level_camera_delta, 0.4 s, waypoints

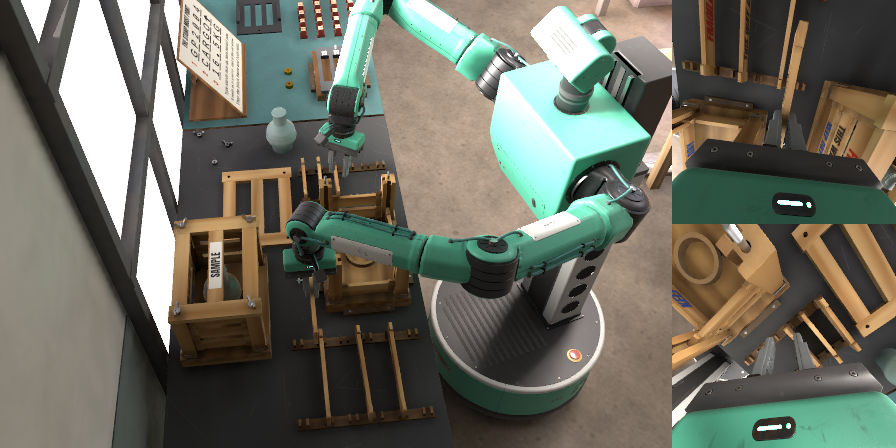R -14 1336 1275, -8 98 -17, -90 0 43, 28. L -76 1301 866, 1 99 -14, -99 -1 -10, 8. Base. Camera 1472, -1 77 63, 100 2 0

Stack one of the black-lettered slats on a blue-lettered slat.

R494541536498441500500 L521437605500501500492 B500500500
